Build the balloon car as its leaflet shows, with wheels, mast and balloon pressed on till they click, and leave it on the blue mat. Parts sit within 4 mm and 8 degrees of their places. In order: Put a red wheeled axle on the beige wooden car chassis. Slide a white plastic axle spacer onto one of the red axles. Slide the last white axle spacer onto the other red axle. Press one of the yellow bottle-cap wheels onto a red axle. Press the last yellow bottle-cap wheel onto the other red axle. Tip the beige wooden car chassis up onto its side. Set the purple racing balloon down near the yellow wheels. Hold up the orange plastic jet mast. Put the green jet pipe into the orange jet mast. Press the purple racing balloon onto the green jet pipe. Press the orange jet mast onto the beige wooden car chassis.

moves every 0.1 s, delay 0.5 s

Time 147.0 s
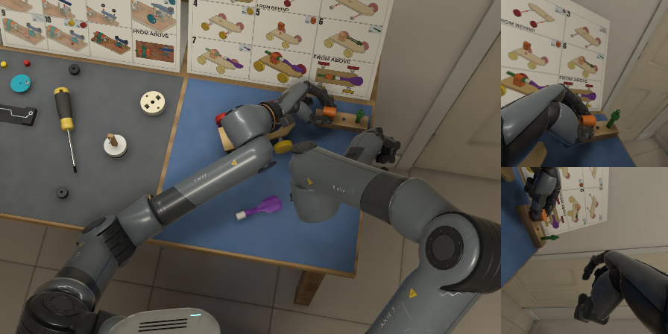C568 R567784366577564504517473595014t517525608i526568609m506544575r487540567e567691298 L541812404580559489485502401014t517470623i525441625m506439624r487460560e431798326

Rt500496499
Rt500498500
hold
hold
hold
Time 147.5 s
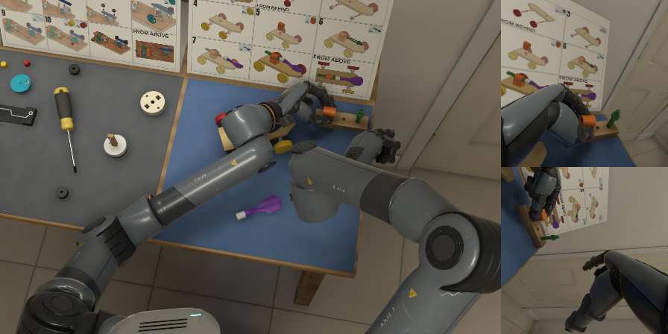C568 R567784366577564504517473595066t517491622i529602624m506544575r487540567e567691298 L541812404580559489485502401014t517470623i525441625m506439624r487458558e431798326

R498499502500499502500t500502501i500498501 L499495500
R496499506499498505500t500507502i499493502 L498490499
R494499509498497510500t500511501i499489501 L491485497500498500500
R493499512497496514500t500513501i499489500e524506485 L481484495500496500500
R493498514496493520500t500510500i499492499e534512478 L470487492500492500500
R493498516495491524500i499492499e534513474 L461490489499489500500
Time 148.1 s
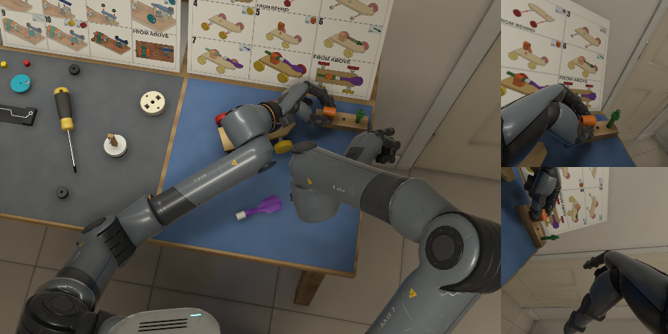C568 R567784366577564504517473595071t517487622i529606624m506544575r487540567e567691298 L541812404580559489485502401014t517470623i525441625m506439624r487458556e431798326

R493497516494491527500t500505499i499489500 L457493487499487500500e476518474
R492497517494490528500t500509500i499488500 L455494486500485500500e478517470
R492498517495491527500t500512500i499488500 L454495487500484500500
R493499517496492524500t500510500i499489500 L456497487499485500500
R494499515497493520500t500509500i500495500 L459498488499487500500
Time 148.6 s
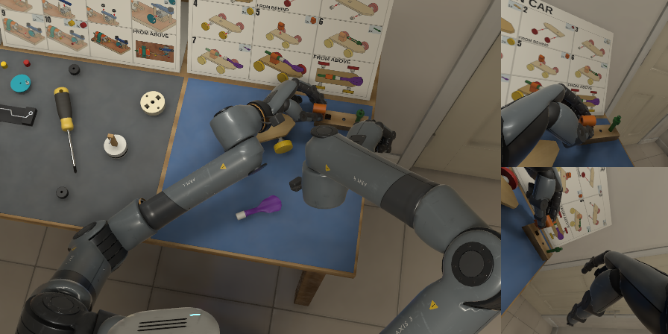C568 R563784371560579505515482597049t517502625i528591625m506544575r487540567e576694292 L533805402580559495492502400014t517470623i525441625m506439624r487458556e426801323

R494499513498495515500t500508500i500496500 L462500490500489500500
R495500510499497510500t500499500 L469504492500492500500e485504479
R497500507499498507500t500501500i499492499m500500499r500500499 L477508494499495500500
Rt500501500i500499500m500500501r500501500 L487510497
Rt500504500i500498500m500500501r500501500 L496509499
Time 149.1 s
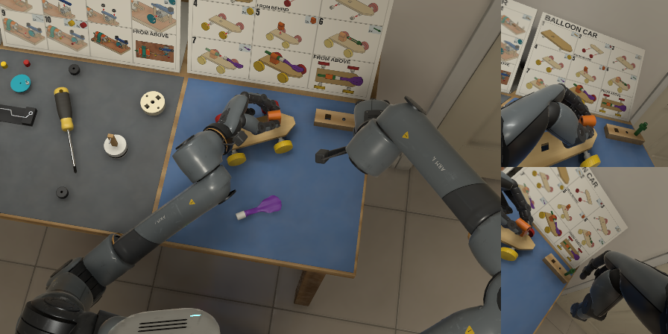C568 R557784380517599502504497600029t517514624i526574625m506544575r487540567e589702284 L509802395579559516519501402014t517470623i525441625m506439624r487458556e415810307

R500500500t501511498i500494498m500500498r500500499 L500506500
Rt500503500i500502500m500500499r500499500
hold
Rm500500501r500500501
hold
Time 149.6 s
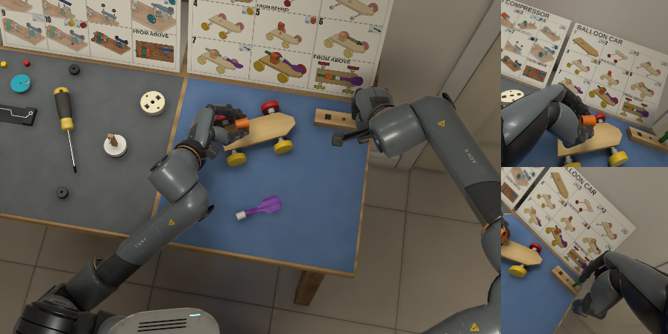C568 R554784385500600499499501600021t517518624i525567625m506544574r487540566e591707284 L494804392576559526532500405014t517470623i525441625m506439624r487458556e409813296

L501501500
L501502500t505469487m500514493r500499500
L500502500
L500503499
L500504499
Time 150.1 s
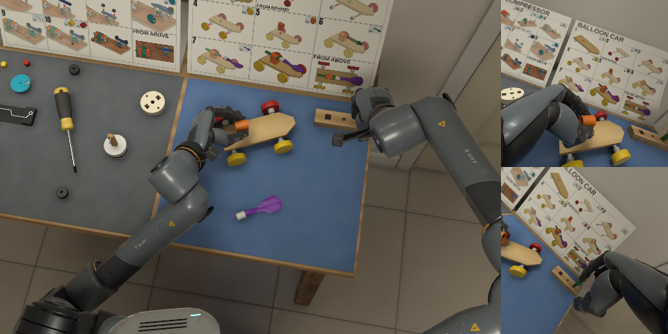C568 R554784385499600500499500600017t517523624i526569625m506544574r487540566e591707284 L494806392576559526532500405014t517470623i525441625m506439624r487458556e409813295

L500504500
L500503500
L500503500
L500504500
L500504500
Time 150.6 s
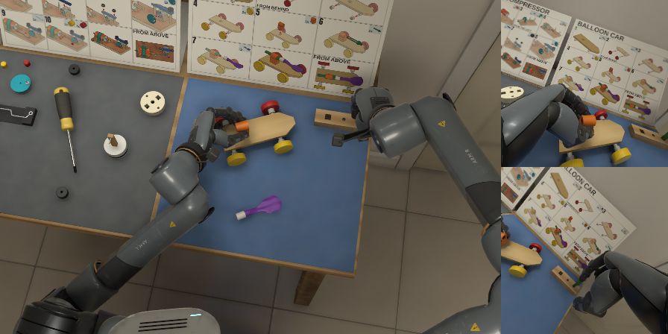C568 R554784385499600500499500600018t517523624i526570625m506544575r487540567e591707284 L495807392576559526532500405014t517470623i525441625m506439624r486457556e409813295

L500503500
L500503500
hold
L500500500
hold
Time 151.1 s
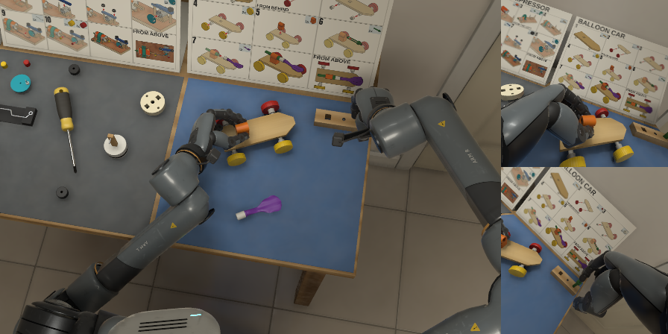C568 R554784385499600500499500600018t517523624i526570625m506544575r487540567e591707284 L495809392576559526532500405014t517470623i525441625m506439624r486457556e409813294

hold
L500500500
hold
hold
hold
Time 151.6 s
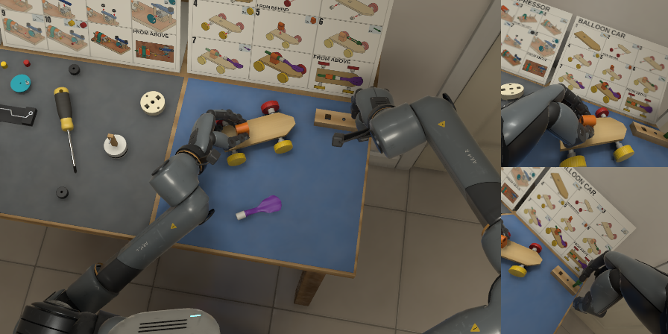C568 R554784385499600500499500600018t517523624i526570625m506544575r487540567e591707284 L495809392576559526532500405013t517470623i525440625m506440624r486457556e409813293

hold
hold
hold
hold
hold
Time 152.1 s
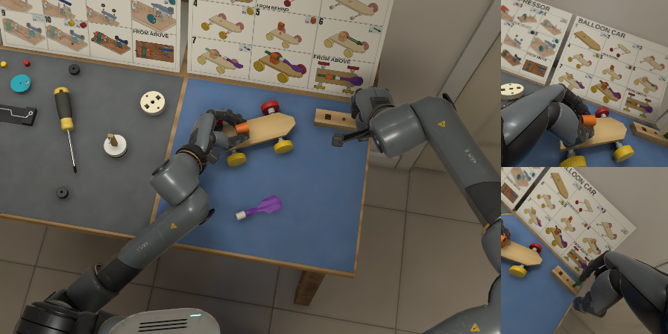C568 R554784385499600500499500600018t517523624i526570625m506544575r487540567e591707284 L495809392576559526532500405013t517470623i525440625m506440624r486457556e409813293

hold
hold
L500502500501502500500
L500504500501503500500
L499505500
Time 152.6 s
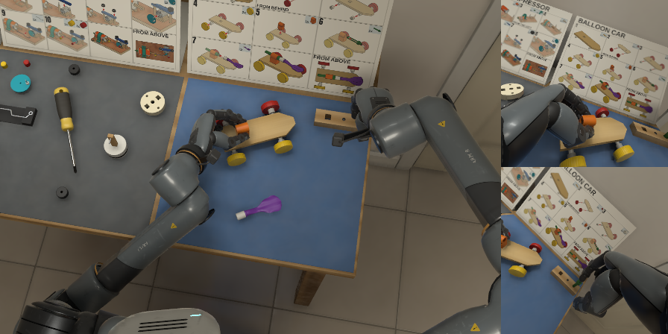C568 R554784385499600500499500600018t517523624i526570625m506544575r487540567e591707284 L495809392576559526532500405014t517470623i525440625m506440624r486457556e409813293

L500507500
hold
hold
hold
L500507501
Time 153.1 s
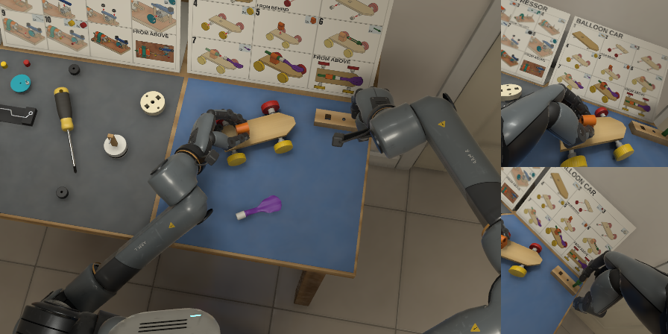C568 R554784385499600500499500600018t517523624i526570625m506544575r487540567e591707284 L495809392577559525530501405013t518470623i525440625m506440624r486457556e408813294

L500508501498501501500
L500509501498502501500
L500510501
L500511500499500501500
L500511500
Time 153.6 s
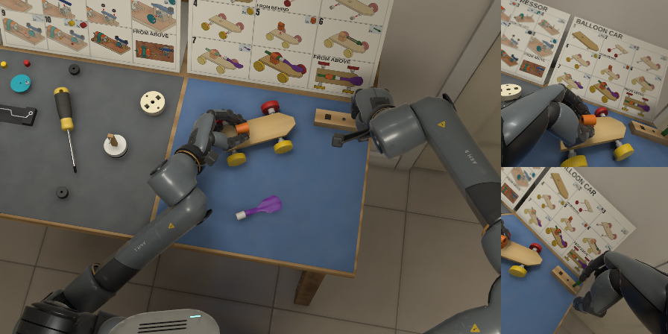C568 R554784384499600500499500600018t517523624i526570625m506544575r487540567e591707284 L495810392577558525529502404013t518470623i525440625m506440624r486457556e408813293

L500512501t501470487m500513494
L500513501
L500501501500500500500
L500501501499500501500
hold
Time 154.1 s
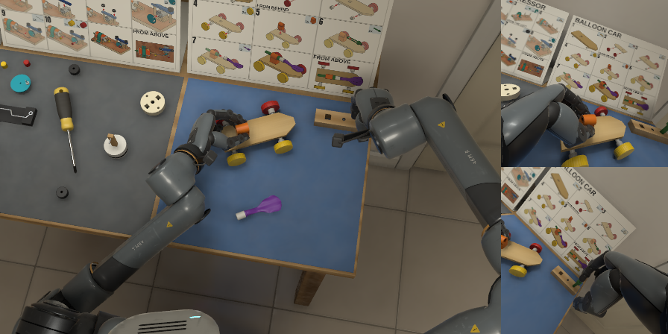C568 R554784384499600500499500600018t517523624i526570625m506544575r487540567e591707284 L495810392578558524528502404013t519470623i525440625m506440624r486457556e407813294

hold
hold
hold
Lt503470487m500514493
hold
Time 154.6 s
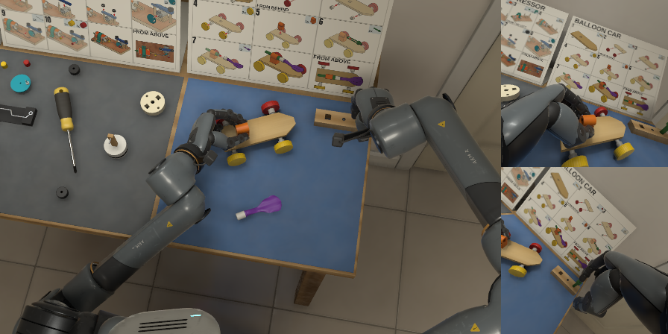C568 R554784385499600500499500600018t517523624i526570625m506544575r487540567e591707284 L495810392578558523527502404013t518470623i525440625m506440624r486457556e407813294

hold
R500502503500501498500 L500502500498500500500
R501504506500503494500
R500506510501507489500
R500508513501510484500
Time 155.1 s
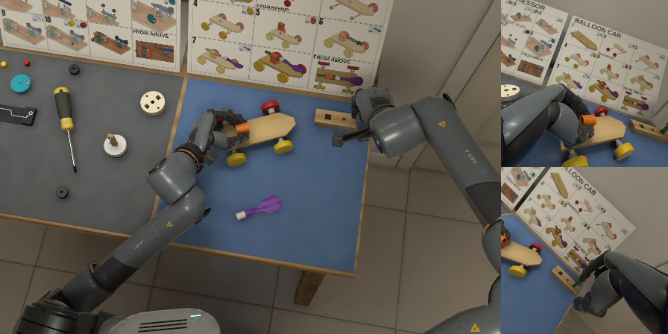C568 R554784385499600500499500600018t517523624i526570625m506544575r487540567e591707284 L495810392578559523527502404013t518470623i525440625m506440624r486457556e407813294

R500510516501513479500
R500511518502516474500
R501512519503517471500 Lt504469487
R500512519503518470500
R500513517503517471500
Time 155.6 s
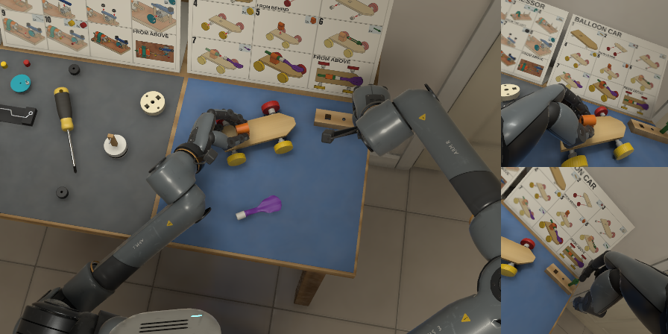C568 R555786388511599500506499600018t517523624i526570625m506544575r487540567e588705289 L495810392578559523527501404013t518470623i525440625m506440624r486457556e407812294

R501514516502515474500
R501515514502512479500
R500515510501509484500e473536519
R500514505e489526511
R500512501500501497500
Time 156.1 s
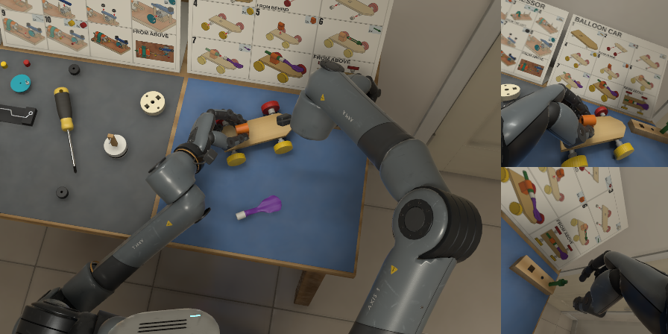C568 R557791397555583493532486594018t517523624i526570625m506544575r487540567e562702310 L495810392578559523527501404013t518470623i525440625m506440624r486457556e407813294

R500507500
hold
hold
hold
R501500500
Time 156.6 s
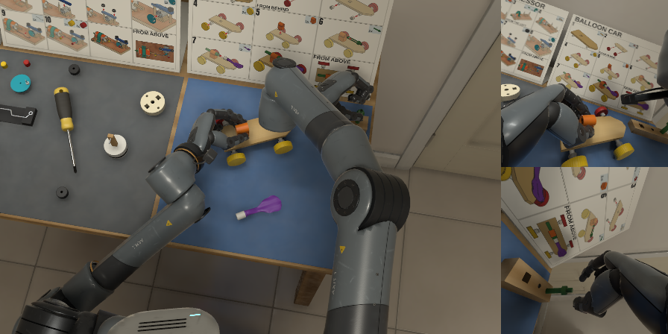C568 R558798402575565484542474587018t517523624i526570625m506544575r487540567e544718323 L495810392578559523527501404013t518470623i525440625m506440624r486457556e407813294

hold
hold
hold
hold
R500504500 Lt505469487
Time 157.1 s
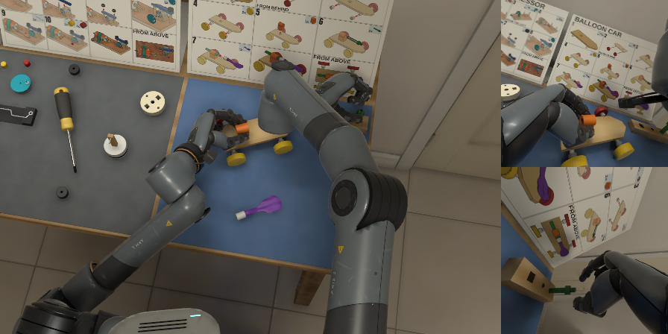C568 R558799402575564484541473587018t517523624i526570625m506544575r487540567e543720324 L495810392578559523527501404013t518470623i525440625m506440624r486457556e407812294

R500509500501500500500
R500512500
R500513500
R500510500
R500505500
R500502500
R500502500
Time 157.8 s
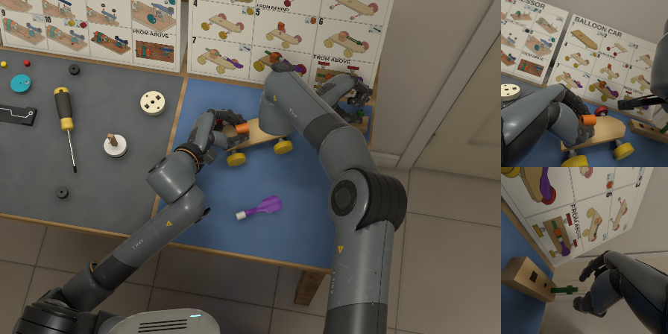C568 R558801402575564485541473587018t517523624i526570625m506544575r487540567e543721324 L495810392578559523527501404013t518470623i525440625m506440624r486457556e407812294

hold
R500501501
hold
hold
Rt500505500i500498500
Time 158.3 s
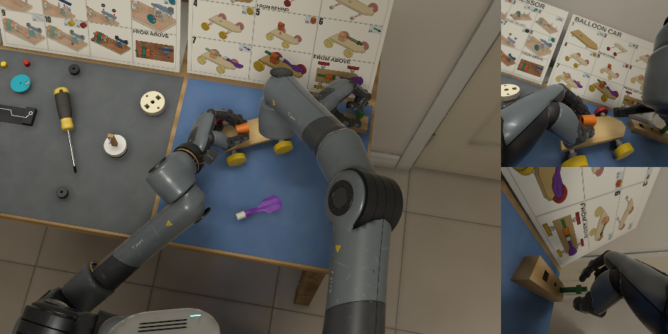C568 R558805402575564485541472587018t517523624i526570625m506544575r487540567e542724325 L495810392578559523527501404013t518470623i525440625m506440624r486457556e407812294

Rt500507500i500496500
Rt500507500i500496500
Rt500506500i500495500
Rt500505500i500496500
Rt500505500i500495500
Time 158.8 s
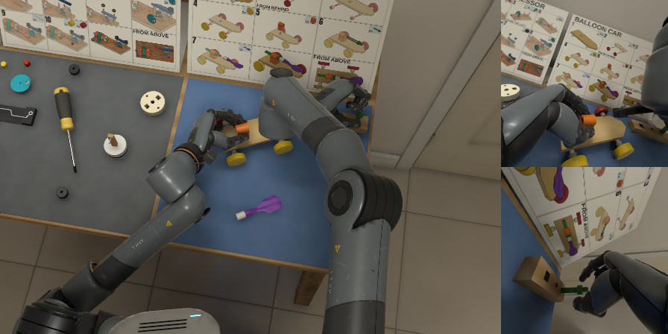C568 R558805402575564485541472587018t517523624i526570625m506544575r487540567e542724325 L495810392578559523527501404013t518470623i525440625m506440624r486457556e407812294

Rt500505500i500495500
Rt500502499i500499499
Rt501507498i500494498m500500499r500500499
Rt502513495i499488495m500500497r500500497
Rt502516495i499485495
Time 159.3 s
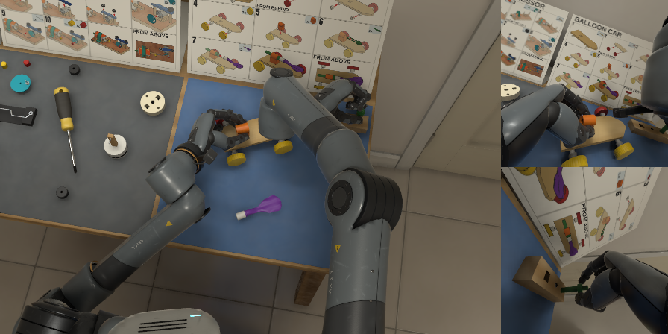C568 R558805402575564485541472587005t517532624i525564625m506544575r487540567e542724325 L495810392578559523527501404013t518470623i525440625m506440624r486457556e407812294

Rt502515495m500500497r500500497
Rm500500497r500500497
Rm500500497r500500497
Rm500500497r500500497
R500499500
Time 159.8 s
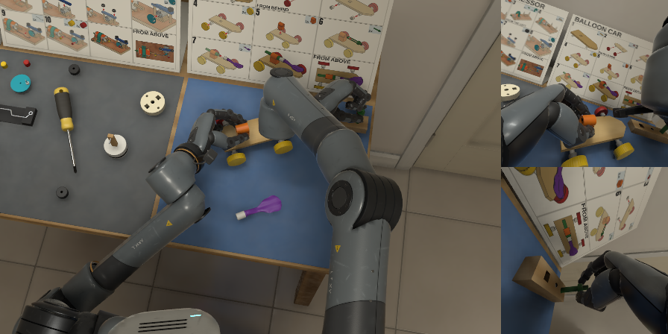C568 R558805402575564485541472587002t516535623i525562624m506544573r487540565e542724325 L495810392578559523527501404013t518470623i525440625m506440624r486457556e407812294

R500495500m500500497r500500497
R500490500
R498482500500500502500
R495477499500499505500t504514495m500501498r500501499
R487483498500497513500
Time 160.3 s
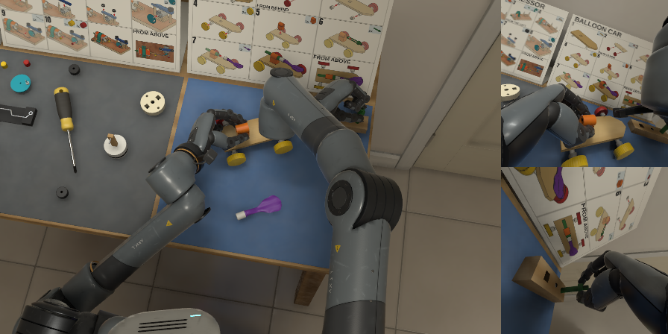C568 R558805402575564485541472587001t516535623i525561624m506544568r487540561e542724325 L495810392578559523527501404013t518470623i525440625m506440624r486457556e407812294

R479493498500495521500
R477498499500493526500m500500499r500501499
R478501498501492529500
R480502498501493530500
R481504498500493530500
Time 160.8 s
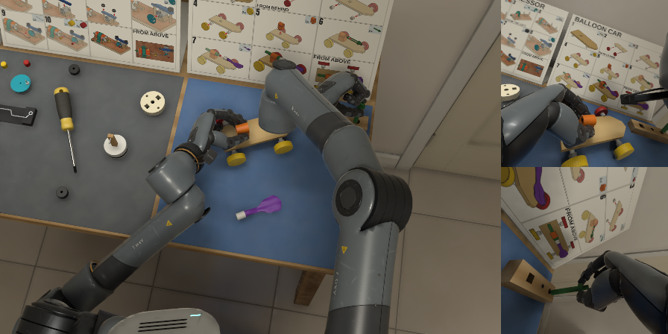C568 R556797402571569486542475587002t516535623i525561625m506544565r487541558e544718323 L495810392578559523527501404013t518470623i525440625m506440624r486457556e407812294

R482505499501492531500
R483505499501492532500
R483505498501492531500
R483507499501492531500
R481508499501492531500
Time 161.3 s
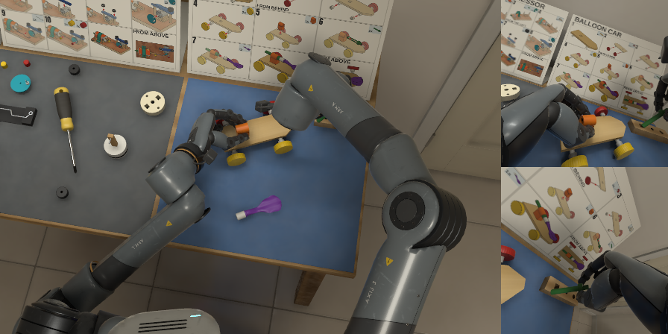C568 R543798401531595493538494592002t516535623i525561625m506545564r487542557e560711316 L495810392578559523527501404013t518470623i525440625m506440624r486457556e407812294

R481509499501493530500
R482509499501493527500
R483510499501494524500
R484511499501496519500 Lt506469487
R485512498500497514500
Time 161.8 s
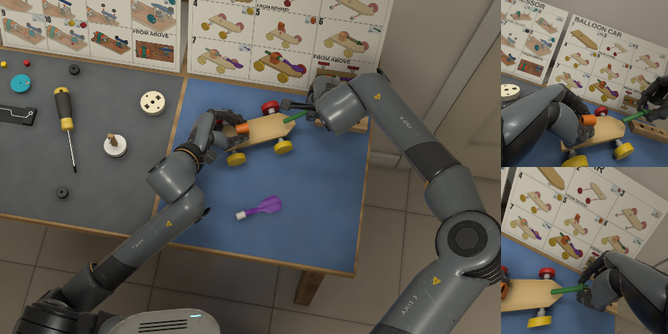C568 R530800400476597495521511597002t516535623i525561625m506545564r487542557e580721307 L495810392578559523527501404013t518470623i525440625m506440624r486457556e407812294

R489512498500498508500
R493510498
R496505499
hold
R500501500
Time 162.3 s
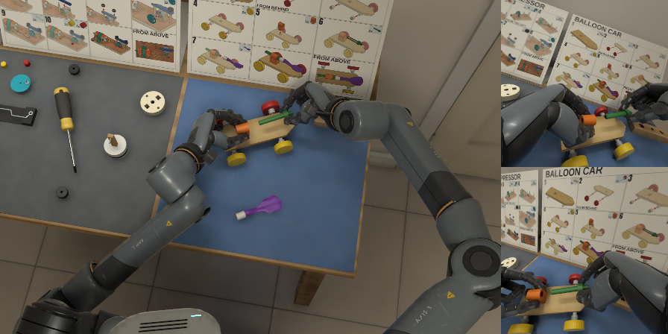C568 R520804399441580492506515599002t516535623i525561625m506545564r487542557e588743302 L495810392578559523527501404013t519470623i525440625m506440624r486457556e407812294

hold
hold
hold
hold
R499500499500501501500
R497500499500502501500
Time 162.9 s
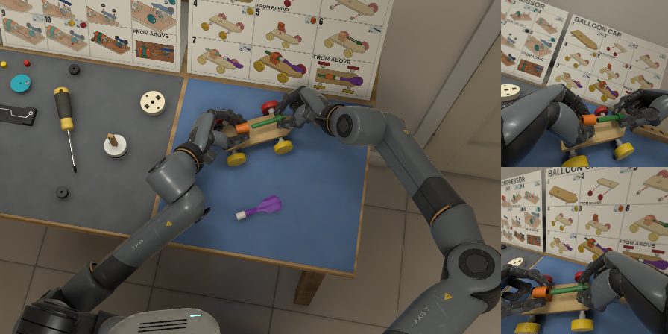C568 R517807398435576491503515599002t516535623i525561625m506545564r487542557e588748302 L495810392578559523527501404013t519470623i525440625m506440624r486457556e407812294

R497500499500502501500
R497500499t505514495i499485494r500501500
R497501499
R497500499
R496500499
R496500499
R495500499
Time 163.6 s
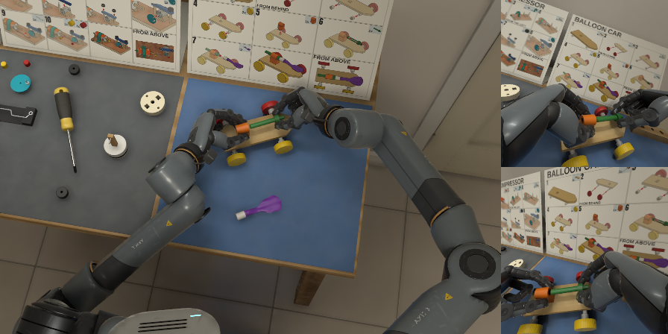C568 R516807398434575492505515599002t516535623i525561625m506545564r487542557e588748302 L495810392578559523527501404013t519470623i525440625m506440624r486457556e407812294

R495499499500501500500
R495500499
R496500499
R495500498
R495500499
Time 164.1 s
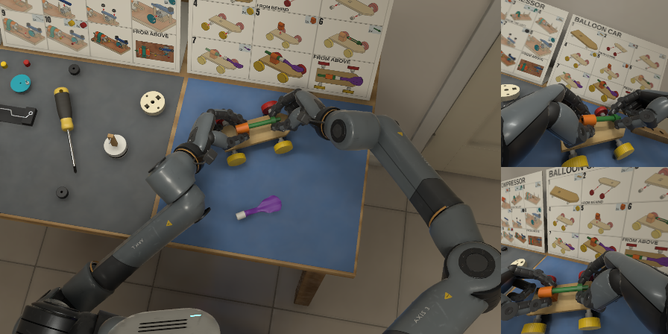C568 R514807397434575492505515599002t517534623i525561624m506545564r486543557e588747302 L495810392578559523527501404013t519470623i525440625m506440624r486457556e407812294

R495500499
R495500499
R495500499
R495500499
R495500499
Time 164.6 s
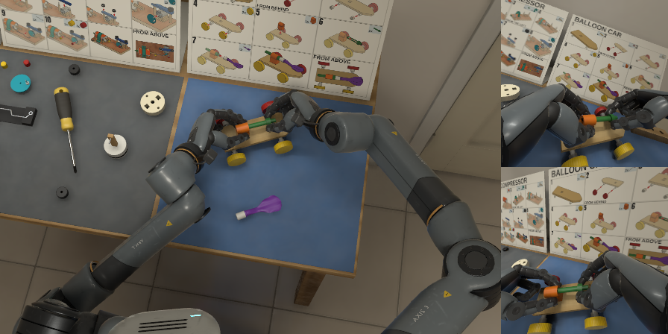C568 R511807396434575493506515599002t517534623i525561624m506545564r486543557e587746303 L495810392578559523527501404013t519470623i525440625m506440624r486457556e407812294

R495500498
R494500498e498496503
R495500499e498494502
R495500499
R495501499
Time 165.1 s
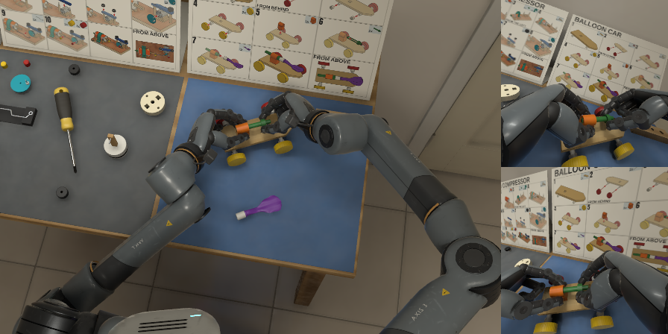C568 R509807396434575493506515599002t517534623i525561624m506545564r486543557e587745304 L495810392578559523527501404013t519470623i525440625m506440624r486457556e407812294

R494501498
R496500499 Lt504469487
hold
R500500500
hold
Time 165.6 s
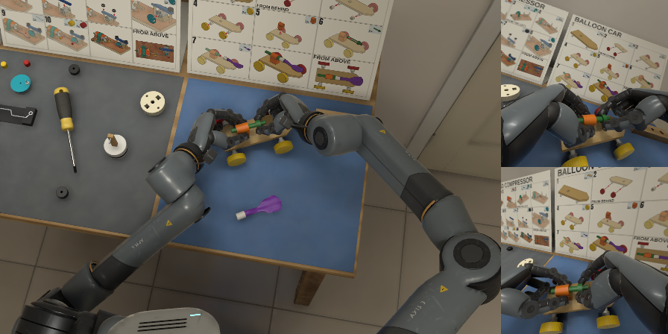C568 R506807395434575493506515599002t517534623i525561624m506545564r486543557e586743305 L495810392578559523527501404013t519470623i525440625m506440624r486457556e407812294

R500500500
Rt501508498i499493498
Rt500499500i500499500
Ri500501500
Rt500498500i500501500
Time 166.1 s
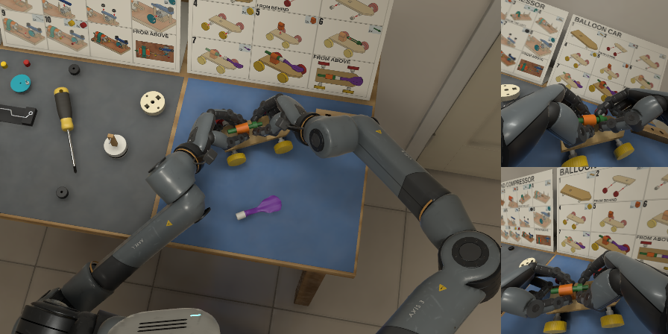C568 R504807394434575493506515599002t517534623i525561624m506545564r486543557e585743305 L495810392578559523527501404013t519470623i525440625m506440624r486457556e407812294

Rt500498500i500502500
Rt500498500i500502500
Rt501492500i501507500m500499504r500499504
Rm500499507r500499505
Rt500494500i500504500m500499507r500499505
Rm500500506r500499505
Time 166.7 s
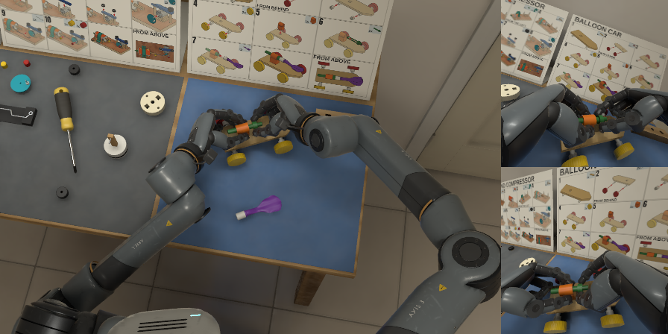C568 R504807394434575493506515599005t516532623i525563625m506545564r486543557e585743305 L495810392578559523527501404013t519470623i525440625m506440624r486457556e407812294

R500497500m500500505r500499504
R500492500t500499500r500499504
R500486500
R499480500
R499480500
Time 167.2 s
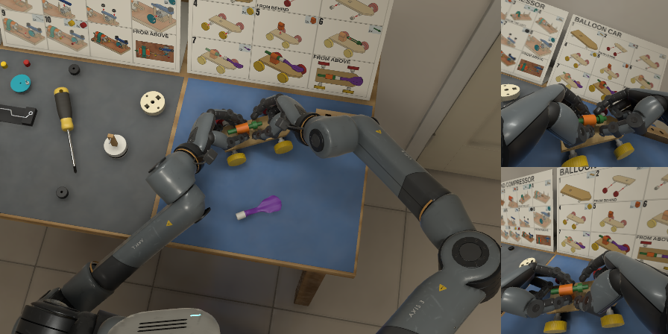C568 R504807394434575493506515599016t517524623i526570625m506543570r487542561e585743305 L495810392578559523527501404013t519470623i525440625m506440624r486457556e407812294

R500484501
R500491501
R499496500
hold
hold
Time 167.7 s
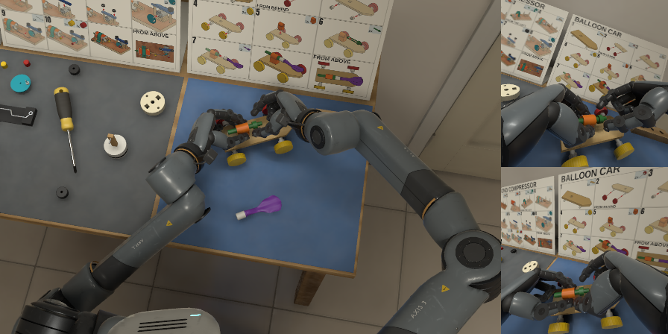C568 R504801394434575493506515599017t517523623i526570625m506543575r487541567e586739305 L495810392578559523527501404013t519470623i525440625m506440624r486457556e407812294

hold
Rt500499501i500502501
Rt500491501i501511502
Rt500479502i502523502
Rt500470499i503529499
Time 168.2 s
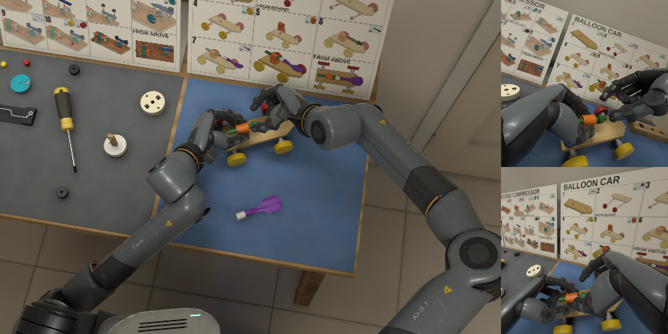C568 R504797394434575493506515599017t517523623i526570625m506543575r487541567e586737304 L495810392578559523527501404013t519470623i525440625m506440624r486457556e407812294

Rt500473497i502524497
hold
hold
hold
hold
R499500495500499500500t500505502i499495501
